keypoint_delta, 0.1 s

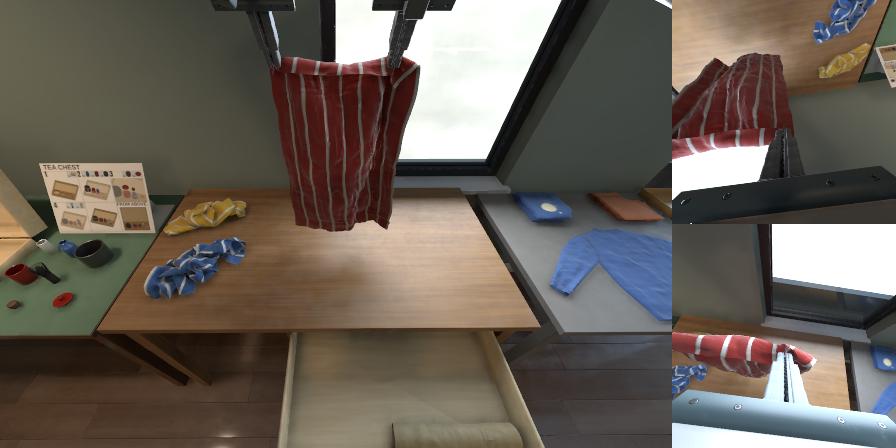R 122 128 618, 0 82 58, 100 0 0, 2. L -131 128 617, 0 81 58, -100 0 -1, 3. Base. Head 0 45. Camera 1581, 0 71 71, 100 0 0

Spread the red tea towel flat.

R500504507504500499495500499 L500504507495500499504500500 B524500503 E500499
